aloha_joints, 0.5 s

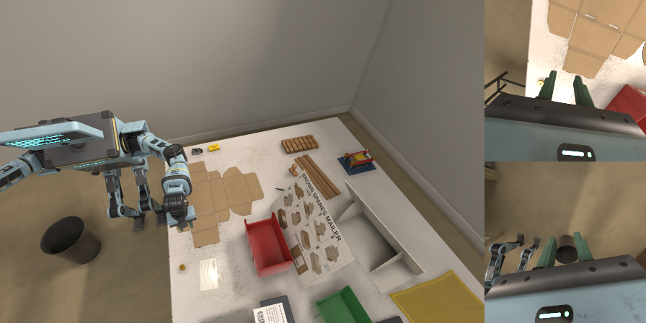R joints 144 29 -105 46 -74 97 164, 681 -339 152, 0 0 -100, 52 -85 0, 34. L joints 142 45 -97 50 96 -101 -168, 638 466 149, 0 0 -100, -11 99 0, 34. Torso joints 267. Base. Camera 1144 640 1107, -65 12 -75, 22 97 -3
[2.486, 0.781, -1.698, 0.874, 1.681, -1.766, -2.940, 0.31, 2.520, 0.511, -1.836, 0.795, -1.298, 1.694, 2.855, 0.31, 0.267, 0.000, 0.000, 0.000]

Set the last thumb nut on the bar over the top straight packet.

[2.487, 0.787, -1.697, 0.883, 1.681, -1.766, -2.937, 0.31, 2.524, 0.516, -1.836, 0.808, -1.298, 1.694, 2.863, 0.31, 0.267, 0.068, -0.017, -0.020]
